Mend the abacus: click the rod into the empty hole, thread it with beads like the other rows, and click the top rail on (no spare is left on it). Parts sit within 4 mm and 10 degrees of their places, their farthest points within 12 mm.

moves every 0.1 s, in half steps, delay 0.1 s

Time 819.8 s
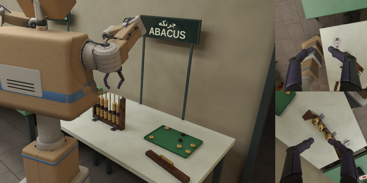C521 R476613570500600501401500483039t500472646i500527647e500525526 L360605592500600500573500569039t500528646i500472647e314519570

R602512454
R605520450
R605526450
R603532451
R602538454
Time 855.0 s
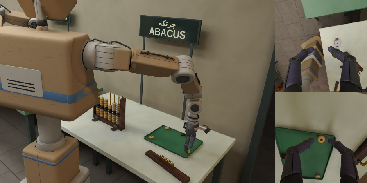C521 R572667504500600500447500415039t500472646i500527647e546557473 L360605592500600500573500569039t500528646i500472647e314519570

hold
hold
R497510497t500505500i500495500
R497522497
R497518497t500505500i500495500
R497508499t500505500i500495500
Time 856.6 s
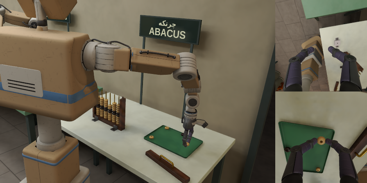C521 R566656507501600500447501416020t500482646i500519647e547550468 L360605592500600500573500569039t500528646i500472647e314519570

R415436553
R413442553
R413444553
R410442557
R410442557
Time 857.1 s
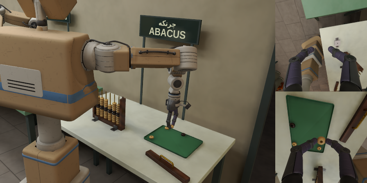C521 R545640521501600500447501415020t500482646i500519647e546545475 L360605592500600500573500569039t500528646i500472647e314519570

R411444554501500502500
R411444554e476460568
R413444553e466444576
R412446556e458446582
R408448557e451450580
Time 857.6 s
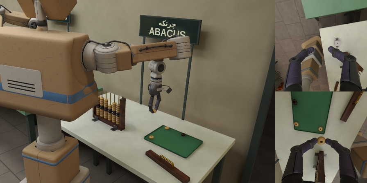C521 R522626536501600500447501415020t500482646i500519647e540534493 L360605592500600500573500569039t500528646i500472647e314519570

R409454555e445456576
R409458555e440464573
R406462558
R406468558
R405474561e417478569
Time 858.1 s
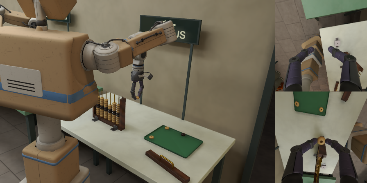C521 R499616551501600500447500415020t500482646i500519647e524526511 L360605592500600500573500569039t500528646i500472647e314519570

R404478559501500502500e410476563
R403484561e405490561
R404492559e407504554
R411502554
R422510548
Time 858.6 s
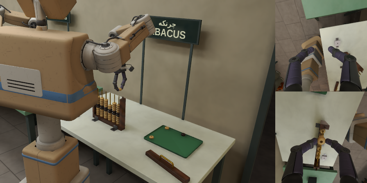C521 R474612568500600500447500416020t500482646i500519647e500524526 L360605592500600500573500569039t500528646i500472647e314519570

R448520532
R472524517
R491516505
R499506498
hold
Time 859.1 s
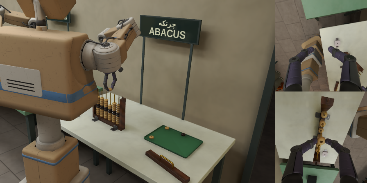C521 R464617574500600500446500416020t500482646i500519647e491528530 L360605592500600500573500569039t500528646i500472647e314519570

hold
hold
hold
R504498494
R506498493
hold
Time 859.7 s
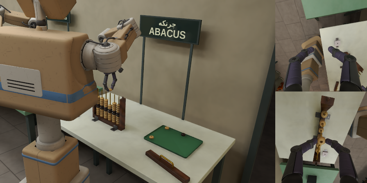C521 R464617574500600500447500415020t500482646i500519647e491528530 L360605592500600500572500569039t500528646i500472647e314519570

hold
hold
R501506497
R503516497
R503522497
R503524497
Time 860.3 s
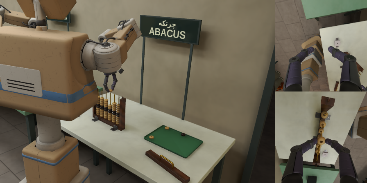C521 R465620574500600500447500415020t500482646i500519647e491530531 L360605592500600500573500569039t500528646i500472647e314519570

R501530497
R500540496
R500554496
R501562497
R501554497
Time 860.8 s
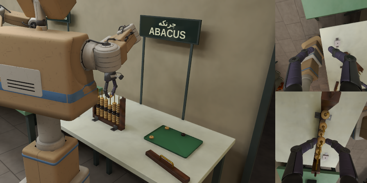C521 R465632574500600500447500415020t500482646i500519647e490538532 L360605592500600500573500569039t500528646i500472647e314519570

R502538495
R500518496
R501508497
R501500497
hold
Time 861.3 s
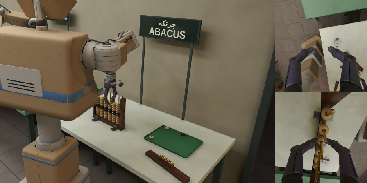C521 R464639574500600500447500415020t500482646i500519647e490542533 L360605592500600500573500569039t500528646i500472647e314519570

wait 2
R502498495t500502499i500497499
R502500495t500501500i500499500
Rt500498500i500502500
R501496497t500496500i500504500
R501476497t500490500i500510500
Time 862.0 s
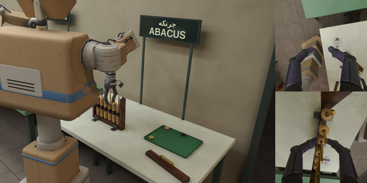C521 R465639574500600500447500416024t500480647i500521647e490542533 L360605592500600500573500569039t500528646i500472647e314519570

R501450497i500508500
R500420496t500495500i500505500
R502402495
R507402495
R517416494
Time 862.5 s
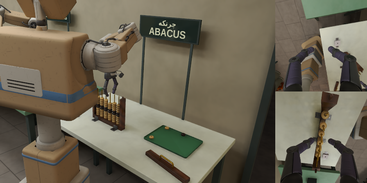C521 R465619574500600501446500416039t500472647i500528647e492530530 L360605592500600500573500569039t500528646i500472647e314519570

R531446493497496499500
R548476491497490499500e519476487
R568502488499480498500
R582514487499472496500
R588524484498466494500
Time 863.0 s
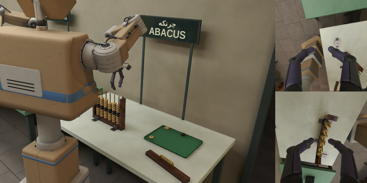C521 R479614572502600499458500409039t500472647i500528647e500524526 L360605592500600500573500569039t500528646i500472647e314519570

R586528485497464492500
R582532487498464494500
R582536487500462494500e533526492
R582540485500462494500e539536490
R578542486500464494500e537542491
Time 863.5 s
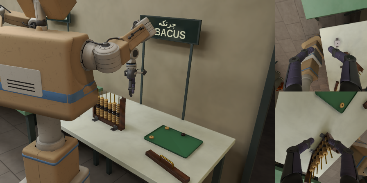C521 R500624570507600499490500401039t500472647i500528647e510529523 L360605592500600500573500569039t500528646i500472647e313519570

R578542486502464493500e536542489
R578542486502462493500e539542484
R578544486502462493500e536542482
R576544487502464493500e532536482
R576544487502464493500e532538482
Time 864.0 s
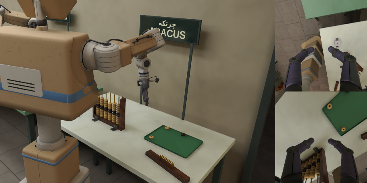C521 R521636567512599503522500403039t500472647i500528647e520538518 L360605592500600500573500569039t500528646i500472647e313519570

R576544487504462492500e528538479
R576542487504462492500e528540479
R577546484504462492500e526540478
R576550487504464494500e521546477
R572560486504466494500e515556482
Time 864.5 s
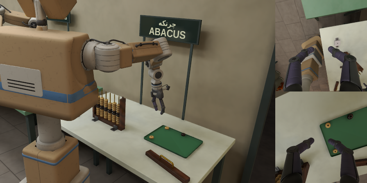C521 R541648564516598509553500415039t500472647i500528647e528549512 L360605592500600500573500569039t500528646i500472647e313519570

R558572489503474497500e499570492
R543580490503484497500
R521570494
R508548497
R499524498
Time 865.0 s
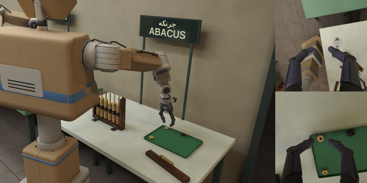C521 R551666563516598513564500423039t500472647i500528647e525564511 L360605592500600500573500569039t500528646i500472647e314519570

hold
hold
R497498497
Rt500506500i500494500
R495508498
R496518500t500506500
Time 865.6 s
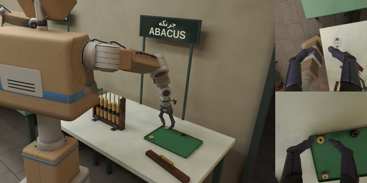C521 R551668563516598513564500423034t500475647i500526647e524566512 L360605592500600500573500569039t500528646i500472647e314519570

R495518498t500506500i500494500
R497508497t500506500i500494500
R499502496t500506500i500494500
Rt500502499i500499499
Rt500504498i500494498
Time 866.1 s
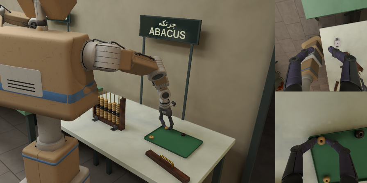C521 R551671564516598514564500423021t500482647i500519647e522568513 L360605592500600500573500569039t500528646i500472647e314519570

R500498496
R498478494
R492450496t500504499
R476422498500504500500
R456406501500508500500
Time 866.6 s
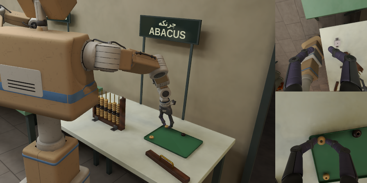C521 R550665563516598514563500423020t500482646i500519647e527561511 L360605592500600500573500569039t500528646i500472647e314519570

R432406506500514500500
R414416509498520501500
R405426509499524503500
R399430510499524503500
R397432510498524501500
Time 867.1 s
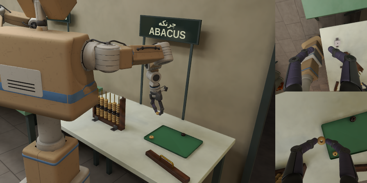C521 R531644566518598512551501414020t500482646i500519647e527548512 L360605592500600500573500569039t500528646i500472647e314519570

R397434510498526501500
R399434510498526501500e441456547
R397434510498526501500e428438548
R400434511500524500500e419432545
R401440509498524501500e410440540
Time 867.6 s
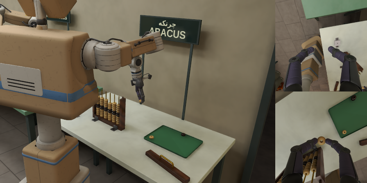C521 R505628569520598507531501405020t500482646i500519647e512535523 L360605592500600500573500569039t500528646i500472647e314519570

R397440510499524503500e406442533
R395446509499526503500e400454529
R393452510500524500500e396466524
R395462511500518500500e396478519
R407480509500512500500e407492513
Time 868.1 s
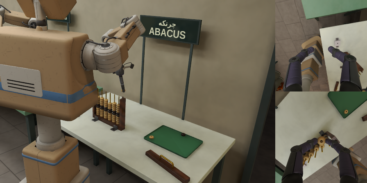C521 R478614572521598502510500401020t500482646i500519647e487523530 L360605592500600500573500569039t500528646i500472647e314519570

R427500506e427506510
R456518501
R478526499501500502500
R495520498
hold
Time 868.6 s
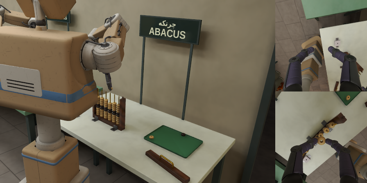C521 R464617574521598501506500400020t500482646i500519647e477526532 L360605592500600500573500569039t500528646i500472647e314519570

R500498496
hold
R500500496
R504508499
R504518499
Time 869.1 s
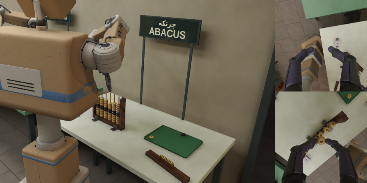C521 R464618574521598502506500400020t500482646i500519647e477526532 L360605592500600500573500569039t500528646i500472647e314519570

R501524497
R501530497
R501544497
R503558497
R500556496
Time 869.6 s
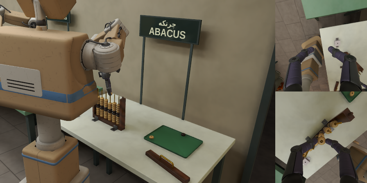C521 R464627575521598501506500400020t500482646i500519647e476534533 L360605592500600500573500569039t500528646i500472647e314519570

R502544495e496544506
R500524496e497530503
R502510495e498520501
hold
hold
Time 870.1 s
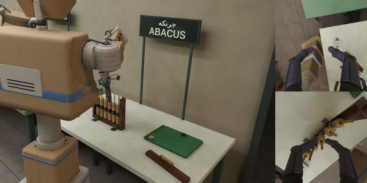C521 R464635575521598501506500400020t500482646i500519647e476540534 L360605592500600500573500569039t500528646i500472647e314519570

R501496497
hold
Rt500503499i500495498
R500500496t500501500i500498500
Rt500499500i500501500
Rt500497500i500503500
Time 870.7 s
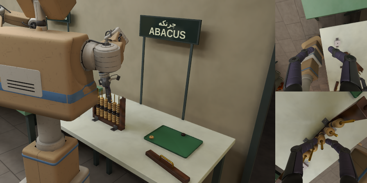C521 R464636575521598501506500400021t500482646i500520647e476540534 L360605592500600500573500569039t500528646i500472647e314519570

R502494495t500495500i500505500
R502474495t500483500i500516500
R503450497t500480500i500519500
R503422497
R504406492i500508499
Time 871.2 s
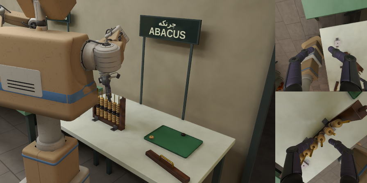C521 R464629575521598502506500400055t500464647i500535647e478534533 L360605592500600500573500569039t500528646i500472647e314519570

R512414481
R523432470498502501500e525436480
R539462449498506501500
R552484434499510503500e568464477
R564502419500518504500e587476470
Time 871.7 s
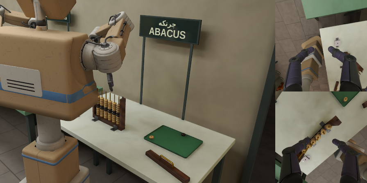C521 R469612567520598501504501400064t500460646i500540646e489519528 L360605592500600500573500569039t500528646i500472647e314519570

R571512410500524504500e594486465
R570520406498528507500e597502462
R570522406498528507500
R570530408500528506500
R569534410500528506500
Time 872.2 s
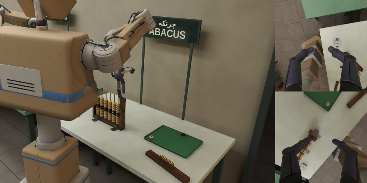C521 R487617545515599498482501402064t500460646i500540646e514519517 L360605592500600500573500569039t500528646i500472647e314519570

R568536413500528506500
R569540410500530506500
R567542411501530504500
R566544414501528504500
R566544414502528506500e571558399
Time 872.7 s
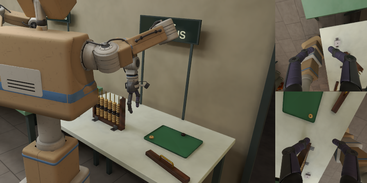C521 R504628523509600496458501409064t500460646i500540646e535529498 L360605592500600500573500569039t500528646i500472647e314519570

R566546414502528506500e566566384
R564544414501528504500e550566377
R564544414503528503500e537564363
R564542414503528503500e521554356
R566544414503528503500e502542356
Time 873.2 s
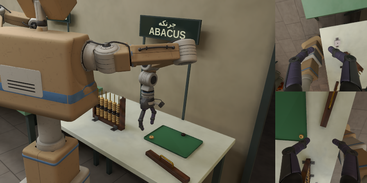C521 R521640501503600497436500423064t500460646i500540646e548545463 L360605592500600500573500569039t500528646i500472647e314519570

R564544414503526503500e486532371
R564544414503522501500
R560548420503516501500
R553552429
R534546453502502499500
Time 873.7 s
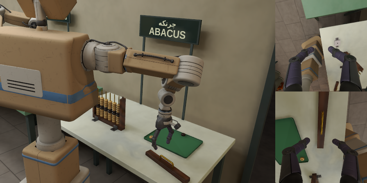C521 R537653480499600499423499437064t500460646i500540646e543551436 L360605592500600500573500569039t500528646i500472647e314519570

R516536475
R505520490
hold
hold
hold
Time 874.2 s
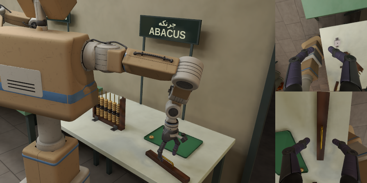C521 R541660475499600500423500437064t500460646i500540646e543551436 L360605592500600500573500569039t500528646i500472647e314519570

hold
hold
R494496502
hold
hold
hold
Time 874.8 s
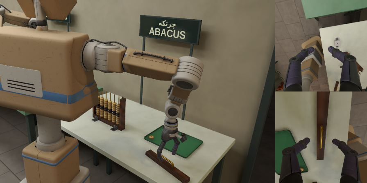C521 R541660475500600500423500437064t500460646i500540646e543551436 L360605592500600500573500569039t500528646i500472647e314519570

R497510499t500505500i500495501
R497524499
R497540499t500505500i500495500
R497546499t500505500i500495500
R497542499t500505500i500495500e507516536
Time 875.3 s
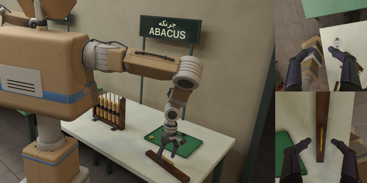C521 R540666475499600500423499437054t500465646i500535647e545552443 L360605592500600500573500569039t500528646i500472647e314519570

R497526499t500506500i500495500e501514521
R497512499t500506500i500495500e499512509
Rt500506500i500494500
Rt500506500i500495500
Rt500506500i500494500
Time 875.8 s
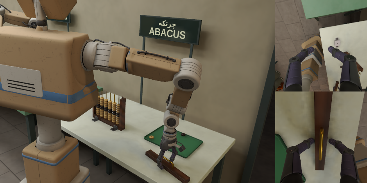C521 R540672476499600500423500437038t500474646i500528647e545555446 L360605592500600500573500569039t500528646i500472647e314519570

Rt500506500i500494500
Rt500501500i500494500
Rt500506498i500492498
R497494497t500516494i500478492
R497482499499502498500t500525489i500466484
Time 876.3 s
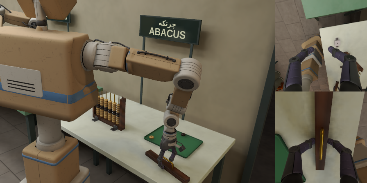C521 R540671475500600500423500437029t500478646i500524647e545554445 L360605592500600500573500569039t500528646i500472647e314519570

R497464503t500527487i500463481
R490442512t500527488i500462481
R479426523
R466422540500498500500
R453424558t500525489
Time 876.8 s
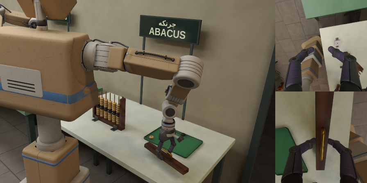C521 R537657480500600500422500437027t500480645i500523647e544550440 L360605592500600500573500569039t500528646i500472647e314519570

R445428570501496502500
R440432573501494502500
R437432577500494500500
R438432574500494500500e510486603
R439432572498494501500e504474609
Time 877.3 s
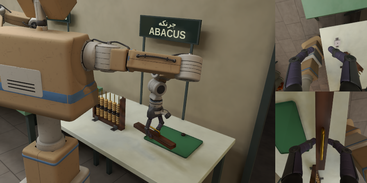C521 R522640499500600501425501434027t500480645i500523647e547550458 L360605592500600500573500569039t500528646i500472647e314519570

R440432573e496454615 Le503500501
R436434575500496500500e484438617
R438436574500494500500e471422611
R437438577501494502500e457420603
R435444577499496503500e450432595
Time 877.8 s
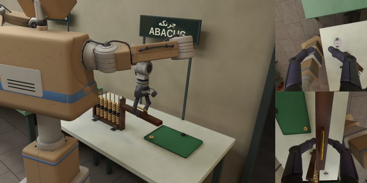C521 R507624519501600500428501430027t500480645i500523647e542533486 L360605592500600500573500569039t500528646i500472647e314519570

R434450580501494502500e443450589
R431456583500494500500e436456588
R431464585501494502500e427456580
R429470586501494502500
R429476586
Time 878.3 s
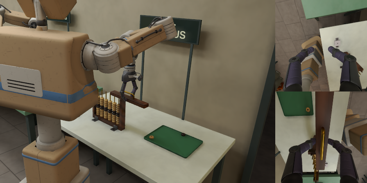C521 R489614541500600499432500427027t500480645i500523647e525521508 L360605592500600500573500569039t500528646i500472647e314519570

R429482586502496499500
R430488588502494499500
R429492586503494501500
R429496586503496501500
R433498584503496501500
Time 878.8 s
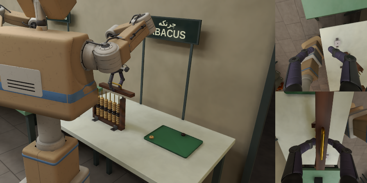C521 R471611564500600499435500424027t500480645i500523647e502522525 L360605592500600500573500569039t500528646i500472647e314519570

R444504572
R459512551
R476520532502500499500
R492522514
R499514503i500461480
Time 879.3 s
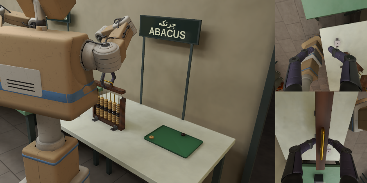C521 R460615577500600499436500423027t500480645i500523647e485527531 L360605592500600500573500569039t500528646i500472647e314519570

R501504497
hold
hold
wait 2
R504498492
R505498492
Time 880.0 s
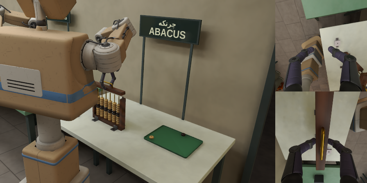C521 R460616578500600500436500423027t500480646i500523647e485528531 L360605592500600500573500569039t500528646i500472647e314519570

hold
hold
hold
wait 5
R503502497
R503506497501498502500
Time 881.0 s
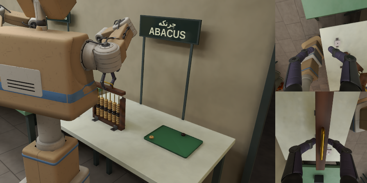C521 R461616577500600500436500423027t500480646i500523647e486528531 L360605592500600500573500569039t500528646i500472647e314519570

hold
R503500497
hold
hold
R499502496
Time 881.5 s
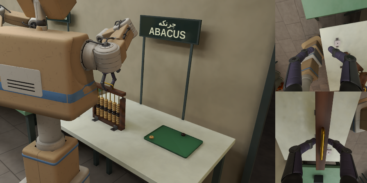C521 R461618577499600500437500423027t500480646i500523647e487529531 L360605592500600500573500569039t500528646i500472647e314519570

R499506496
R500512496502500499500
R500514496
R500514496
R501514497
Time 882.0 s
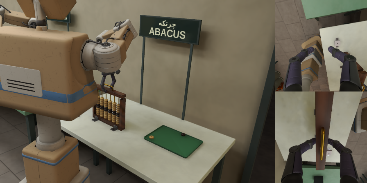C521 R461621577500600501437500423027t500480646i500523647e486531532 L360605592500600500573500569039t500528646i500472647e314519570

R501512497
R500512496
R501512497
hold
hold
